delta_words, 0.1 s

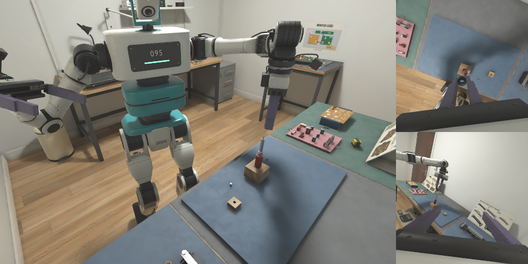R -345 205 464, 95 14 -28, -24 -22 -94, 128. L 227 324 568, 1 100 0, -31 1 -95, 25. Base. Camera 560, 0 53 85, 100 1 0

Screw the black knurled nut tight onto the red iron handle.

R right 0 L left 12 down 9 near 7 ccw 1 close 25 B500500500
